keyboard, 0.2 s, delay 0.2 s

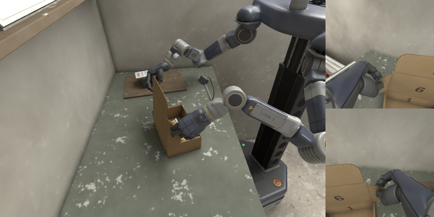R -88 533 787, -14 77 -63, -99 -8 13, 0, tips 15 45 121, 25 55 124, 10 57 124, -10 41 57, -22 41 51. L 2 532 516, -49 77 41, 71 8 70, 0, tips 14 -44 121, 20 -56 124, 5 -56 123, -10 -42 56, -22 -42 51. Base. Camera 1575, -5 64 77, 100 9 0

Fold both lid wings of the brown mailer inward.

R> d10 f2 s9 e8 j1 ring 0 1 -1 L> d3 f3 w12 q7 index 0 1 -1
